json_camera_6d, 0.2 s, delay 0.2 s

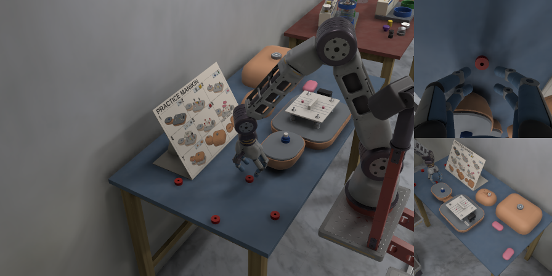R 163 108 1612, 16 67 72, -83 -30 46, 41, tips 19 -29 146, 18 28 146, -18 29 146, -18 -28 146. Base. Camera 1108, -5 -80 -60
{"arm": {"position": [0.163, 0.108, 1.612], "rotation": [-0.531, 0.674, -0.513, -0.832, -0.302, 0.465], "gripper": 0.041, "thumb": [0.019, -0.029, 0.146], "index": [0.018, 0.028, 0.146], "middle": [-0.018, 0.029, 0.146], "ring": [-0.018, -0.028, 0.146]}, "base": [0.000, 0.000, 0.000]}

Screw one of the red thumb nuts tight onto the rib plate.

{"arm": {"position": [0.163, 0.113, 1.616], "rotation": [-0.532, 0.672, -0.515, -0.832, -0.304, 0.464], "gripper": 0.042, "thumb": [0.019, -0.029, 0.146], "index": [0.018, 0.028, 0.146], "middle": [-0.018, 0.028, 0.146], "ring": [-0.018, -0.029, 0.146]}, "base": [0.000, 0.000, 0.000]}
